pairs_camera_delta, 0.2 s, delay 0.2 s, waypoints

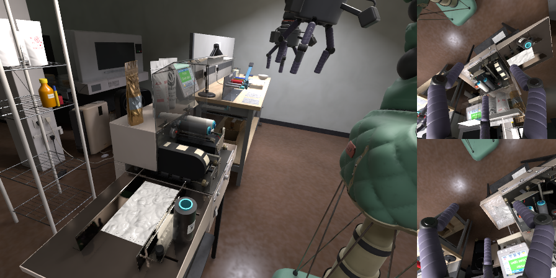R 279 -264 817, -8 90 43, -31 39 -87, 102. L 194 -158 465, -17 83 53, -43 42 -80, 91. Camera 1394, 8 -90 -43

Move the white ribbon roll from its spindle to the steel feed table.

R: position x=+0 y=+0 z=+0 rotation rx=+0.0 ry=+0.0 rz=+0.1 | L: position x=-15 y=+36 z=+62 rotation rx=+8.1 ry=+6.2 rz=+17.8 grip=-10
